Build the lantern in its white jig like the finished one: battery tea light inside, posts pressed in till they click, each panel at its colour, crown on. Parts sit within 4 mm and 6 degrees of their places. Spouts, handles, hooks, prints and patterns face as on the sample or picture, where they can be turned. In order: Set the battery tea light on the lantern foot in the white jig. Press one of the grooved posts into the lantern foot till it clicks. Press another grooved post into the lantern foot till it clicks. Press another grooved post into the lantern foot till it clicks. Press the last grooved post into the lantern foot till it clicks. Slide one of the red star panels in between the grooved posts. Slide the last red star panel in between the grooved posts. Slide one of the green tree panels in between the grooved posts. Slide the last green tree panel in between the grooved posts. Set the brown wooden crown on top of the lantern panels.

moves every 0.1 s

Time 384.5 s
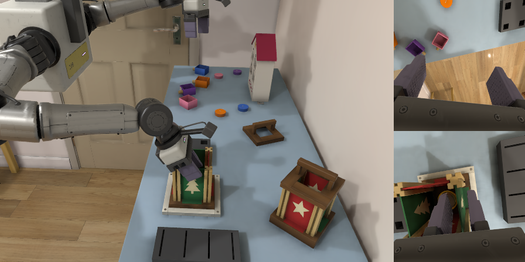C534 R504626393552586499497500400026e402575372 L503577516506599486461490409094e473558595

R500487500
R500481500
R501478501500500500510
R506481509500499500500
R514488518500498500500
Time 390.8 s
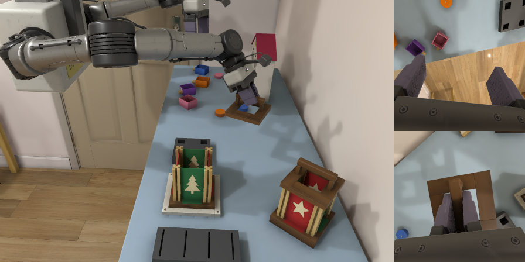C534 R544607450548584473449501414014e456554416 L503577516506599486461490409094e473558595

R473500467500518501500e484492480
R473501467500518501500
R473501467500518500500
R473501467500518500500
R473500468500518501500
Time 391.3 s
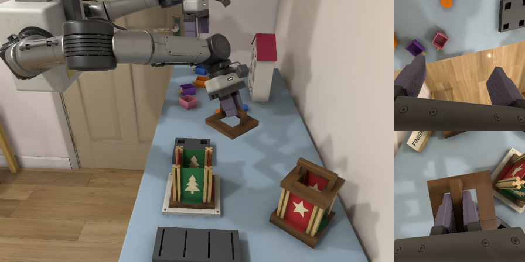C534 R529607431536584458423501436014e447552405 L503577516506599486461490409094e473558595

R473500468500518501500
R473500468500518500500
R472501468500518500500e482499483
R472501468500518500500e481500483
R473501468500518501500e481501484
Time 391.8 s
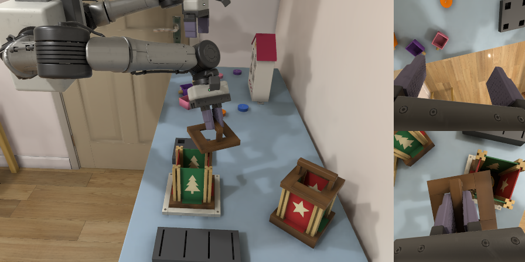C534 R514608414520584449406501466014e437552394 L503577516506599486461490409094e473558595

R474503469500518501500
R476503473500518500500
R480504479500517500500
R487505486500514500500
R493505492500511501500
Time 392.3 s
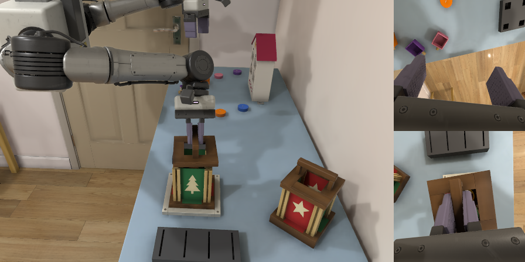C534 R503609401503584446400501495014e431555388 L503577516506599486461490409094e473558595

R497503497500507501500
hold
hold
R501501501499499499500
R501503502
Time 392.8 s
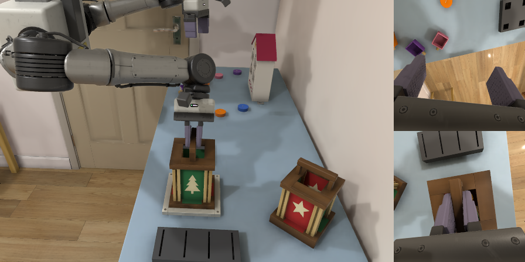C534 R502611399499584445400501503014e431555388 L503577516506599486461490409094e473558595

R500506501499500500500
R500508500
R500509500
R500508500
R500505500
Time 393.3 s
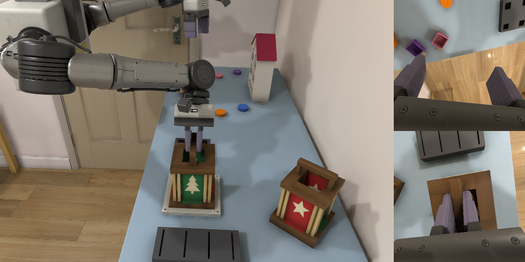C534 R502615400499583445400501503014e432557389 L503577516506599486461490409094e473558595

hold
hold
R500501500499500500522
hold
hold
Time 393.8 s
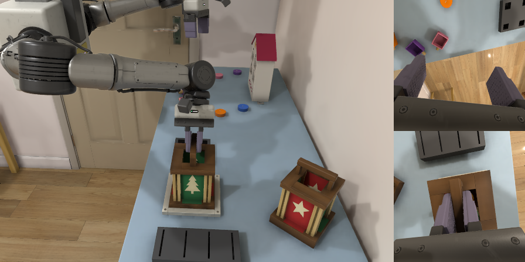C534 R502615400499583445400501503018e432557389 L503577516506599486461490409094e473558595

hold
hold
hold
hold
hold
R500493500500500500540
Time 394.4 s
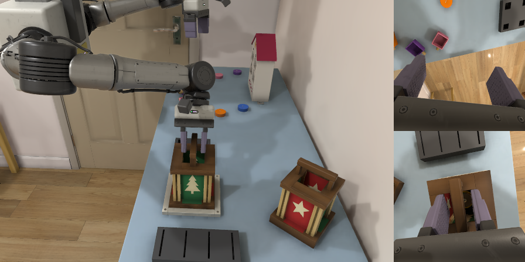C534 R502615400499583444400500503036e432557389 L503577516506599486461490409094e473558595

R500485500500500500540
R500473501500500500540e496488501
R500463503501500500540e496483503
R501456509500500500540e497479506
R501456516500500500537
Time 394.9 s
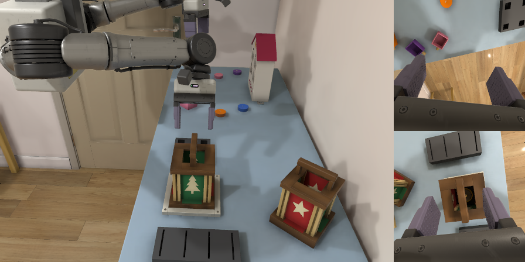C534 R502599402499583445400501503066e431550390 L503577516506599486461490409094e473558595

R501459522
R501466524
R501477519
R500486512
R500494505
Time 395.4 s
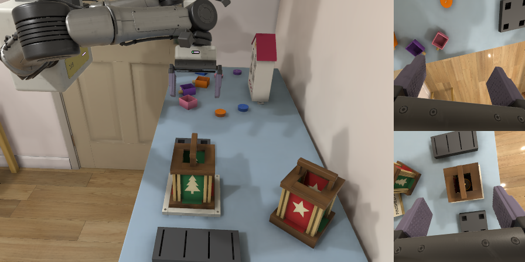C534 R502583412499583445400501503094e433542395 L503577516506599486461490409094e473558595

R500498502
hold
hold
hold
hold
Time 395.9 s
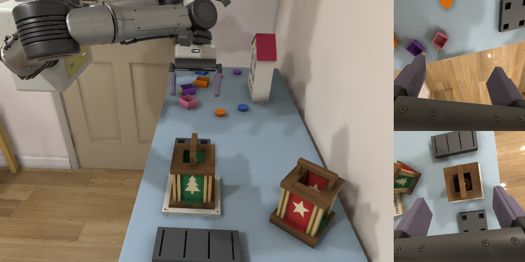C534 R502582412499583445400501503094e433542396 L503577516506599486461490409094e473558595

hold
hold
hold
hold
hold
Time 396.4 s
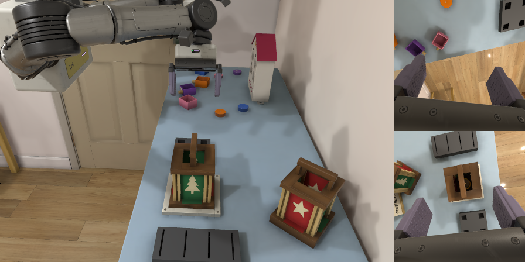C534 R502583412499583445400501503094e433542396 L503577516506599486461490409094e473558595

done
